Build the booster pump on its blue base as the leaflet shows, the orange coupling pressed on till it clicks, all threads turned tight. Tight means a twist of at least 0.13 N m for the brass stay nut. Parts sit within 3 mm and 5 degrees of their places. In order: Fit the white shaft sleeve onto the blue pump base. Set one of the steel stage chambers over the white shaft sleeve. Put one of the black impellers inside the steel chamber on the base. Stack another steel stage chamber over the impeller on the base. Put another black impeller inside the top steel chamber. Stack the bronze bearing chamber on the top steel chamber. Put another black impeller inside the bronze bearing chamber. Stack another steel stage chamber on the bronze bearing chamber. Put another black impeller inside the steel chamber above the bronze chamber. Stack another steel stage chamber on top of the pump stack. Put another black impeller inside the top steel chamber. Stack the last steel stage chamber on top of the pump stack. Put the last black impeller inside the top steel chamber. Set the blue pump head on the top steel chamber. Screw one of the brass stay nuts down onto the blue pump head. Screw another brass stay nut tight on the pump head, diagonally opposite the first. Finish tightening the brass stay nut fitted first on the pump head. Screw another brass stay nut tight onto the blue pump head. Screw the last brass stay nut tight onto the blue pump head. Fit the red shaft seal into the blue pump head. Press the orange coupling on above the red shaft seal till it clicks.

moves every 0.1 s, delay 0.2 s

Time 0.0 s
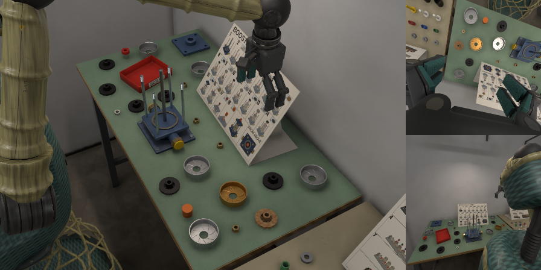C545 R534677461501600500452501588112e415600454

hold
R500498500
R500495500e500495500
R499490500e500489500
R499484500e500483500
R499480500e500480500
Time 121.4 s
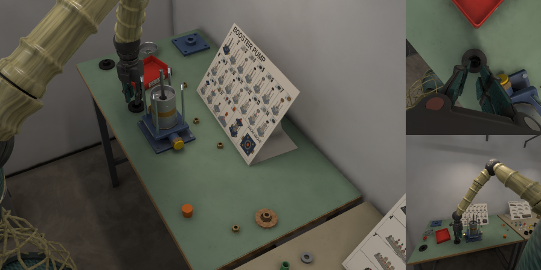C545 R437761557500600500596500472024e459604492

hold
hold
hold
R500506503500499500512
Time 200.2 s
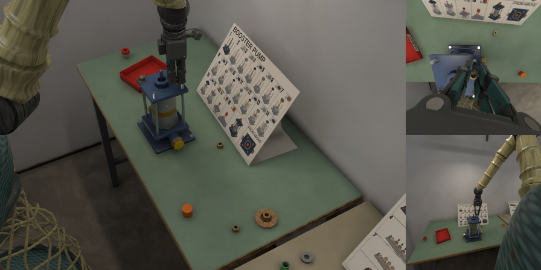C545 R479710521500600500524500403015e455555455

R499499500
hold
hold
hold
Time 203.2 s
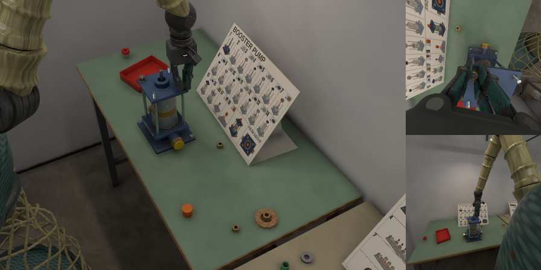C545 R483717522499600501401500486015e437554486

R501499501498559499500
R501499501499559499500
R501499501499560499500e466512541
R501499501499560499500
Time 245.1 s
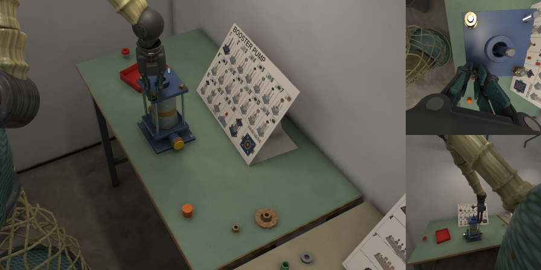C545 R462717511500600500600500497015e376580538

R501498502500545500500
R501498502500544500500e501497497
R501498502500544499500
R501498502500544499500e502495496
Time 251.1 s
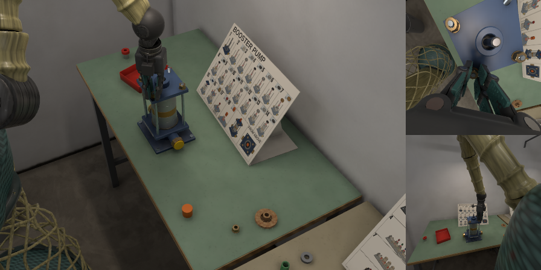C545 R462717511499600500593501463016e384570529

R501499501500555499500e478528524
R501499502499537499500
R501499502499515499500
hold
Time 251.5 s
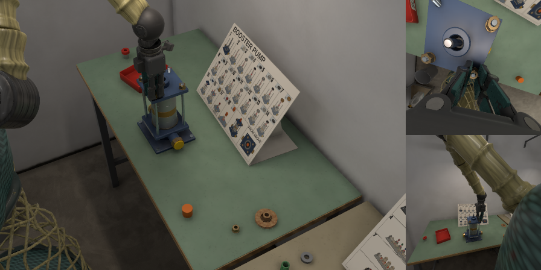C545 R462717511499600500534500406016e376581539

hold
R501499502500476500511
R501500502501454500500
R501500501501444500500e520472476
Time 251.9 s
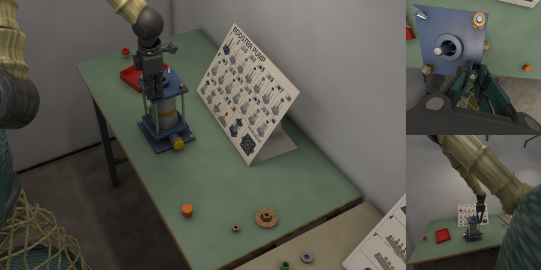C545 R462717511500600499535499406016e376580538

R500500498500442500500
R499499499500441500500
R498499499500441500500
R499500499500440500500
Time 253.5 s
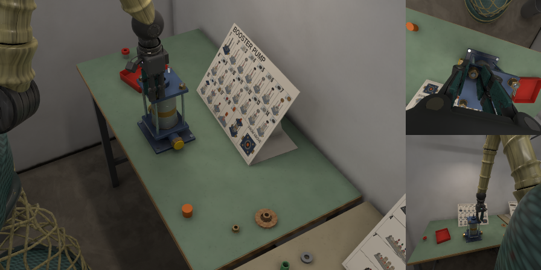C545 R462717511500600500433500575027e426548482

R499500500501440500500
R499500499500440501500e525502475
R500500499500440501500
R500500500500440500500
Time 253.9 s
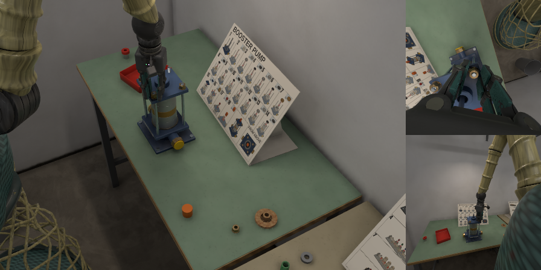C545 R462717511500600500400500495027e437549471

R499500500501441500500
R499500500500459500500
R500499500500483500500
R500499501500496500500
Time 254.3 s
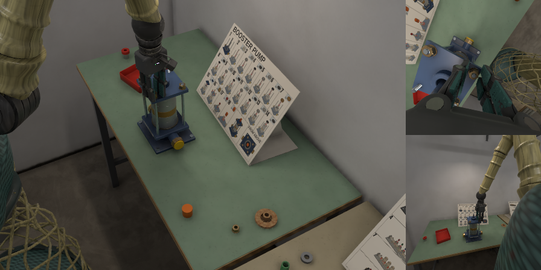C545 R463717511500600500442500418027e448552460

hold
R499500500500501500487
R499500499500519500500
R499500500500542500500
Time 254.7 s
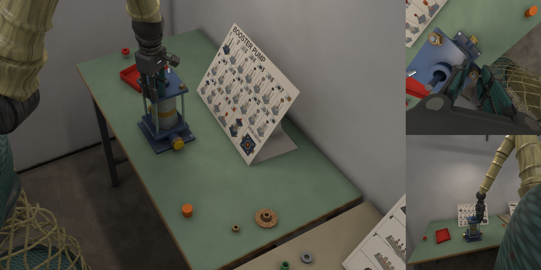C545 R463717511500600500445500416027e448552459

R499499501499556499500
R500499500499561499500
R500499500499561499500
R500499500500560499500
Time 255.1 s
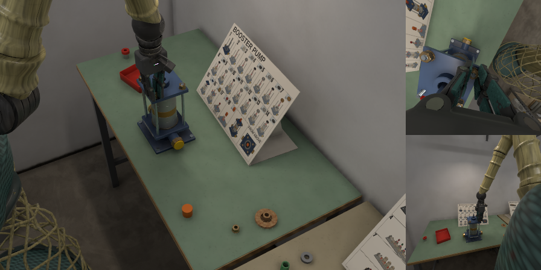C545 R462717511500600500407500464016e438549470

R500499500500560499500
R500499500499560499500
R500499501499560499500
R500499501499560499500
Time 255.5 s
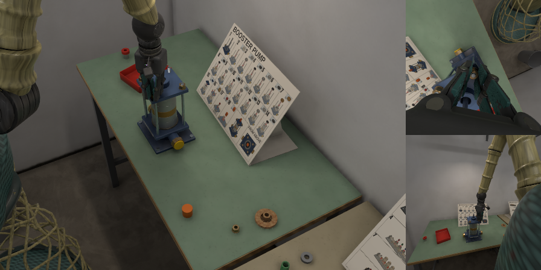C545 R462717511499600501414499551015e428548481

R500499501499560499500
R500499501499560499500
R500499501499560499500
R500499501500560499500
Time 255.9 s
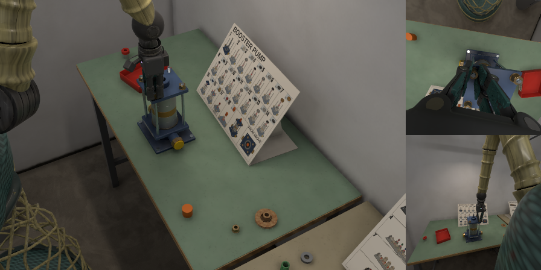C545 R462717511500600500497500600015e416550493

R501499501500560499500
R501499501499560500500
R501499501499560500500
R501499501499560499500
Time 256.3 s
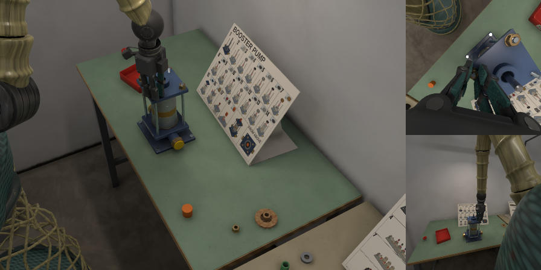C545 R462717511500600500569500573015e403555508

R501499501499559499500
R501499501499559499500e462531540
R501499502499559499500
R501499502500558499500
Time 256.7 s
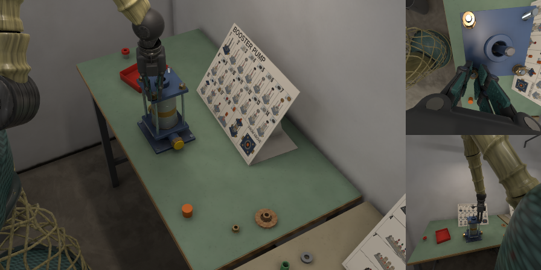C545 R462717511499600500600501492016e388567525

R501499501500557499500e475529528
R501499501499556499500
R501499502499544499500
R501499502500523499500
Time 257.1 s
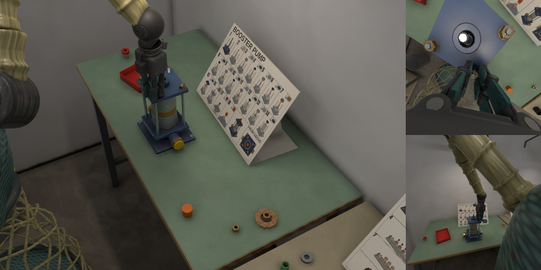C545 R462717511499600500559501419016e377579537

hold
hold
R501499502500476500511e505491493
R501499502500453500500
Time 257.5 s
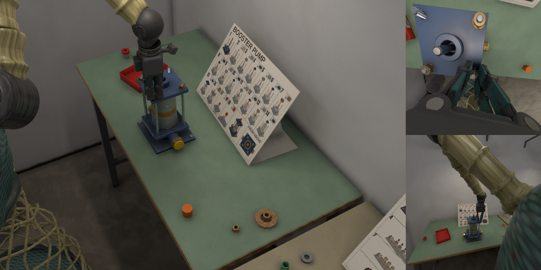C545 R462717511500600500531500405016e375582539

R500499500500444500500
R499500498500443500500e522472475
R499499498500442500500
R499499500500440500500
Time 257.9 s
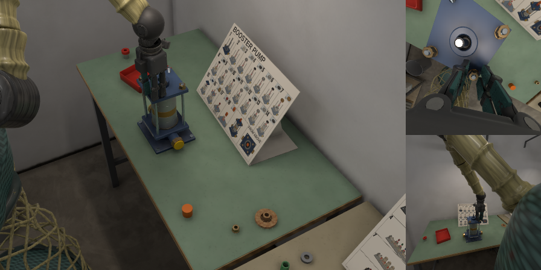C545 R462717511500600500588500452027e382572531

R500500500500439501500e531472464
R500500499500440501500
R500500499500440500500
R499499500501440500500
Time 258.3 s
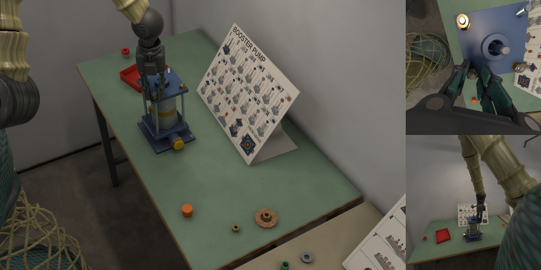C545 R463717511500600500593500538027e396560516

R499499500500440501500
R499500500500440501500
R500500500500440500500
R499500500500441500500
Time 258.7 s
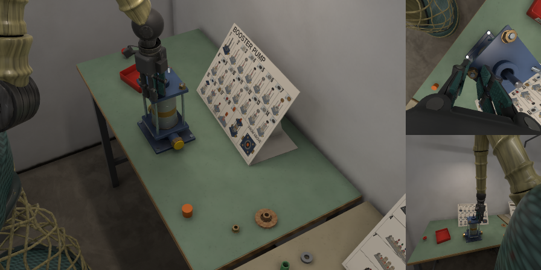C545 R463717511500600500528500596027e411552499

R499499499500441500500
R499500500500440501500
R500500500500440501500
R500500500500440500500
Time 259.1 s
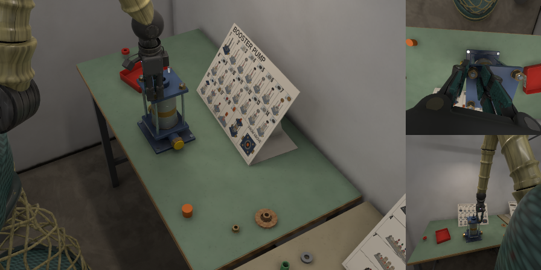C545 R462717511500600500452500588027e423549486

R500499499501440500500e522499476
R499499499500440501500
R499500500500441500500
R500501500500441500500
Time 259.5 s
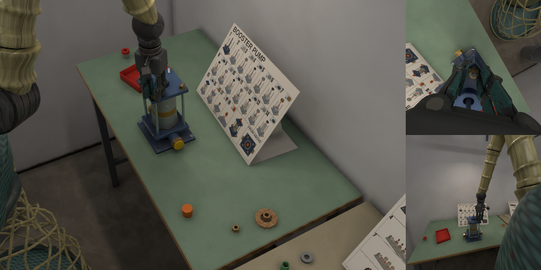C545 R463717511500600500401500517027e433548475

R500500500500440501500
R500499500500441501500
R500500500501458500500
R499500500501482500500
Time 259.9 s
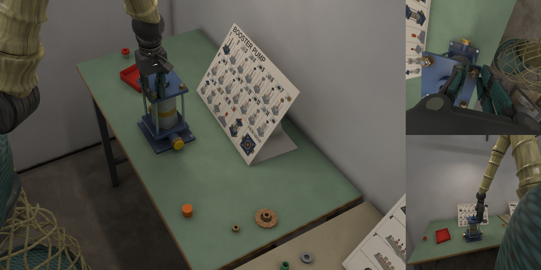C545 R463717511500600499433499426027e445551463

hold
hold
R500499500499525499488
R500500500499550499500
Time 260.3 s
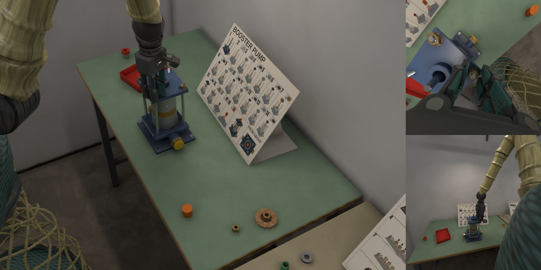C545 R462717511500600500445500416027e448552460

R499500501500559499500
R500500500500560500500
R500500500500560500500
R500500500499560499500
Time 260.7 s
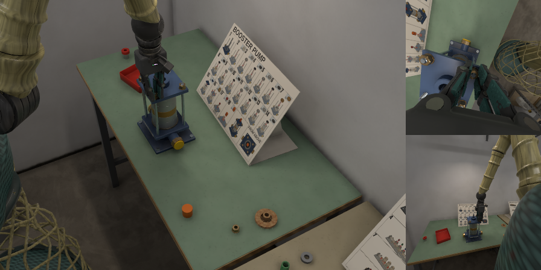C545 R462717511500600500405500469016e437549471

R500499500499560499500
R500499500499560499500
R500499500500559499500
R500499501499559499500
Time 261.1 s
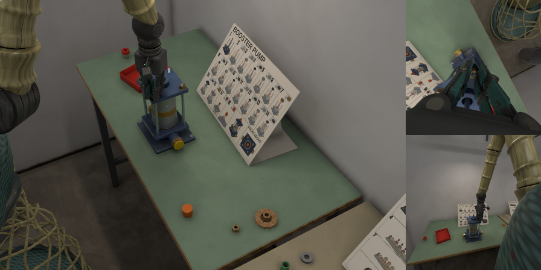C545 R462717511500600500417500555016e426549483

R500499501499559500500
R500499501499560499500
R500499501500560499500
R500499501500559499500
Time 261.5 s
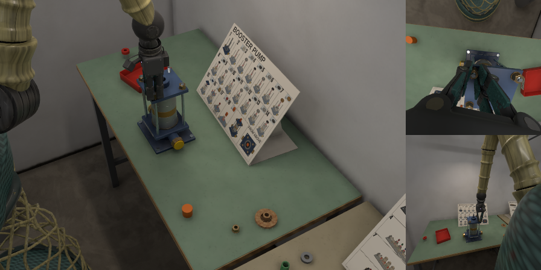C545 R462717511499600500490500600016e415550495

R501499501499559500500
R501499501499559500500
R501499501499559499500
R501500501499560499500
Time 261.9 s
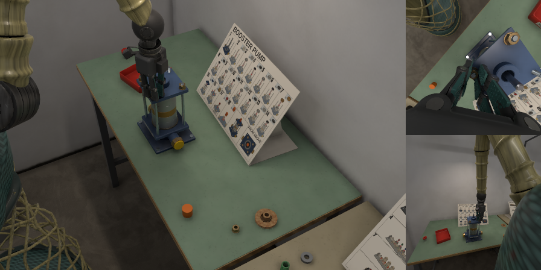C545 R462717511499600500571501570017e402556510

R501500501500561499506e461531542
R501500502500562499500
R501500501499561499500
R501500502499555499500
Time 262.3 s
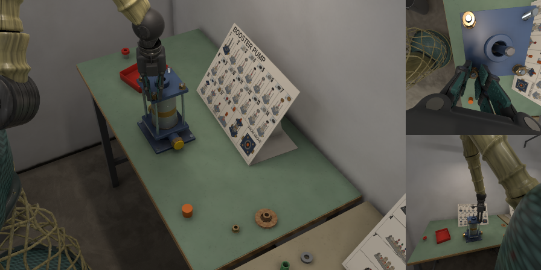C545 R462717511499600500598501479016e386568527

R501500502500535500500
R501500502500514500500
hold
hold
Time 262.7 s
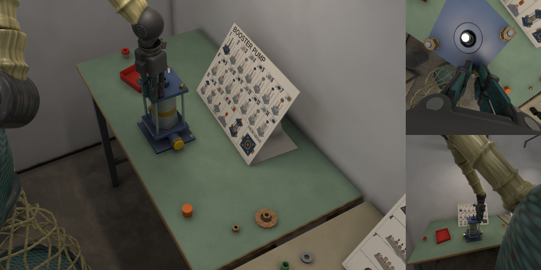C545 R462717511499600500574500432017e380576534

R501500501501513499500e508490492
R501500501501525499500e515482484
R501500501500519500500e512486487
R501500502500509500500
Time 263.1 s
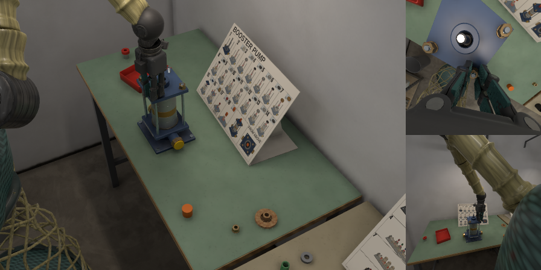C545 R462717511500600500561499421018e382572532

hold
hold
R500500501501474500510
R500500501501449501509
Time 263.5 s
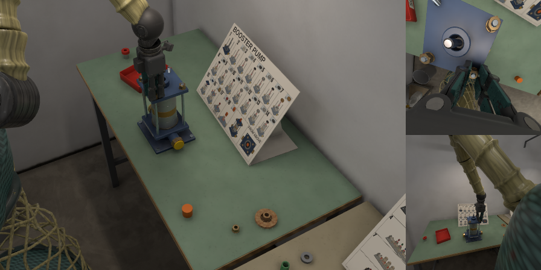C545 R462717511500600499554499416018e383572531

R500500500500440501500
R500500499500439501500
R499499500500439500500
R499499500501440500500
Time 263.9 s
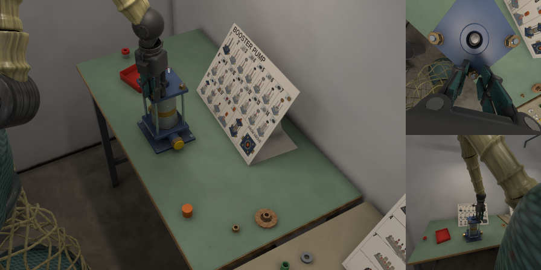C545 R463717511500600499595500469027e395560517

R499500499501440501500
R500500499500440501500
R500500500500440500500
R499500501500444500500
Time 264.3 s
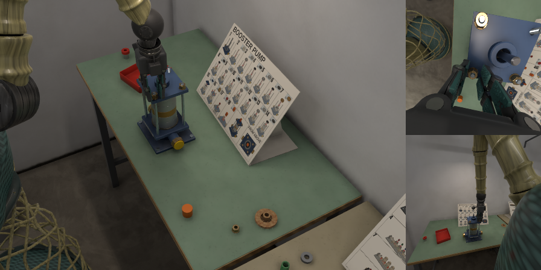C545 R462717511500600500583500556027e410552500

R499499500500465500500
R500499500500488500500
R499500500
hold
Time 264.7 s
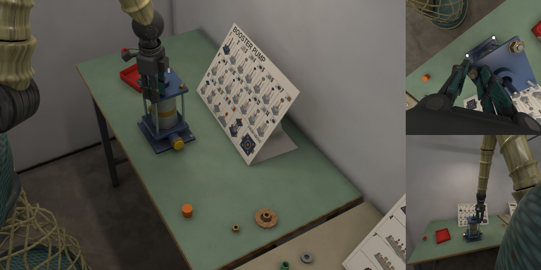C545 R463717511500600500532500595027e418550492

hold
hold
hold
R500500500
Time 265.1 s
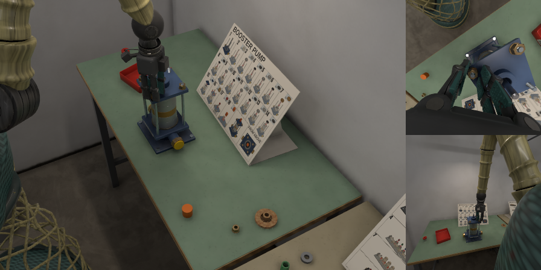C545 R463717511500600500533500595027e418550492

hold
hold
R500499500500519500488
R500499500500538500500
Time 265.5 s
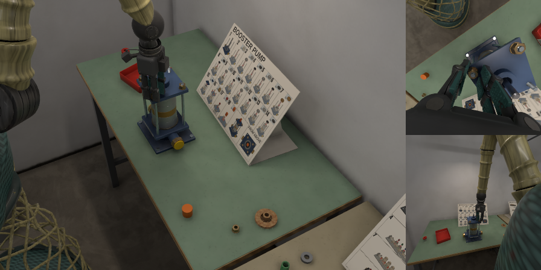C545 R463717511500600500533500594027e418550492

R499500501500546500500
R500500502500547499500
R501500500500548499497
R501499501500544499500
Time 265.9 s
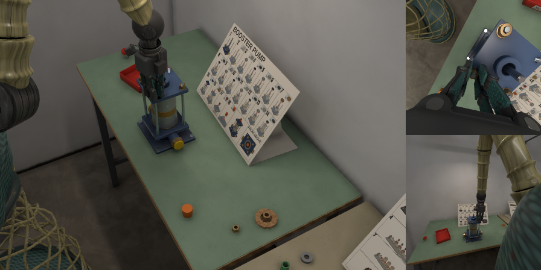C545 R462717511500600500586500550016e409553502

R501499501500528500500
hold
hold
hold
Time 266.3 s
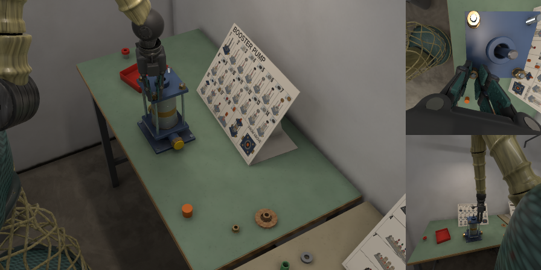C545 R462717511499600500598501520017e402556509

R501500501500501499513
hold
hold
hold
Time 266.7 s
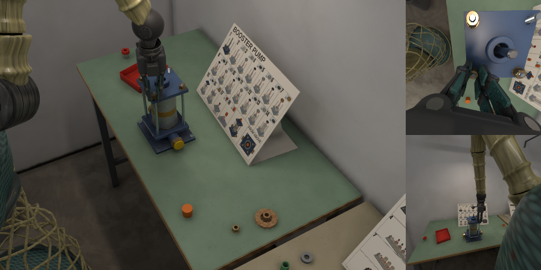C545 R462717511500600500598500520029e402556510

hold
R499499499
hold
hold
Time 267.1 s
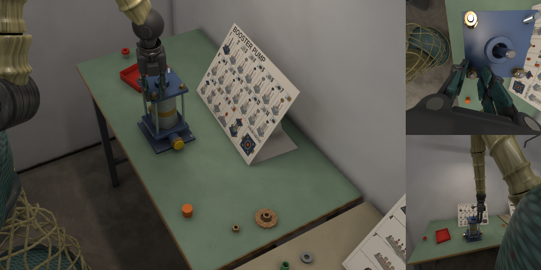C545 R463717511500600500598500519030e402556510

hold
R500484500
R500466500
R498452500
R498449500
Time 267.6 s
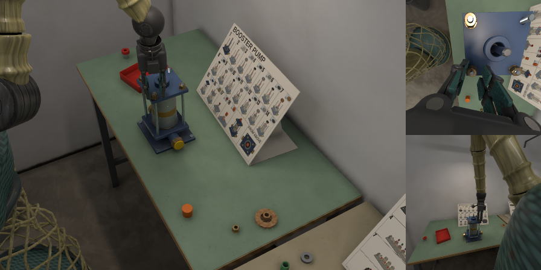C545 R463708511500600500598500519030e394554508

R499459500
R501473500
R501487501
hold
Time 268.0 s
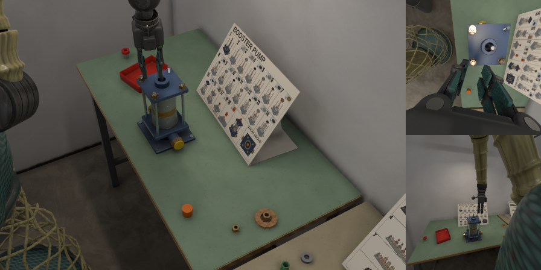C545 R462693511501600500598499519030e377551503

R499499500
hold
B500500499
B500500490
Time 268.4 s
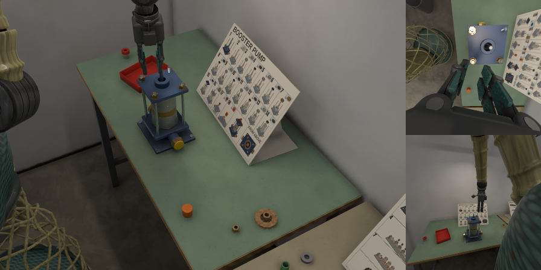C545 R462692511500600500598500519030e376551503

B500500473
R501500498 B500500455
B500500443
B500500439
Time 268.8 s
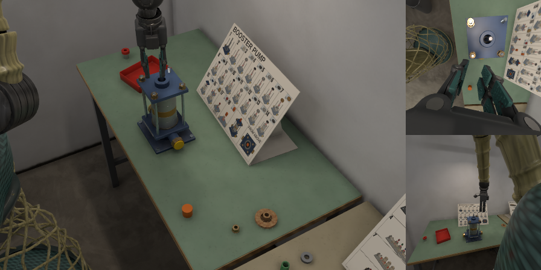C545 R468692501501600499599500512030e381551500

B500500443
B500500454
B500500471
R499500501 B500500488
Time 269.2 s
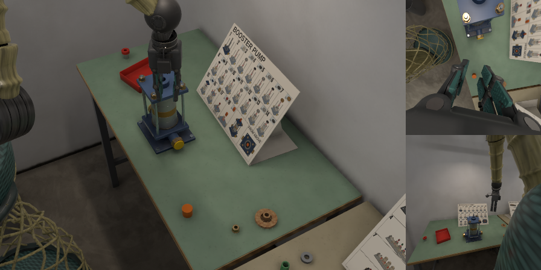C545 R477692477500600500600500496030e391551490

R499500502
hold
hold
hold
